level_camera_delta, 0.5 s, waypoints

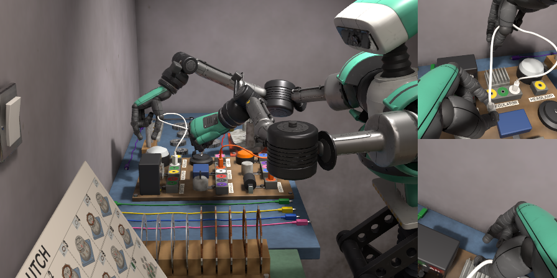R -173 462 1555, 0 95 -31, -100 0 0, 11, tips 15 29 124, 15 65 125, 7 44 74, -10 40 66, -21 39 60. L -25 478 1517, -7 79 60, 100 1 9, 0, tips 16 -37 124, 16 -59 125, 6 -45 63, -10 -43 56, -22 -42 51. Base. Camera 591, 0 29 96, 100 2 0

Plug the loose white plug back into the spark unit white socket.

R501500500500500500501t500499500i500500500m500499500r500500500l500500500 L500500500t500489496i502512495m500500500r500499500l500500500 B500500500
